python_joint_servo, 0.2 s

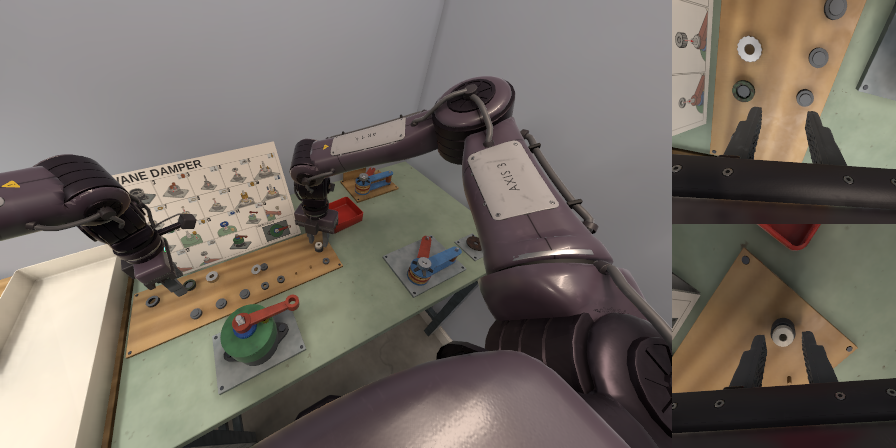R joints 110 28 -127 87 -63 18 13, 539 -176 43, -1 0 -100, -70 -72 0, 34. L joints 120 31 -127 96 -67 23 -109, 519 178 105, 0 0 -100, -99 -17 0, 43. Torso joints 728. Base. Camera 129 -35 572, 62 -30 -73, -44 -90 0
right.servo_j([1.912, 0.483, -2.212, 1.525, -1.107, 0.322, 0.223])
right.gripper.move(0.034)
left.servo_j([2.087, 0.539, -2.218, 1.673, -1.161, 0.394, -1.896])
left.gripper.move(0.043)
torso.move(0.728)
base.move(0.000, 0.000, 0.000)

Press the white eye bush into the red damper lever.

right.servo_j([1.882, 0.477, -2.216, 1.513, -1.087, 0.302, 0.223])
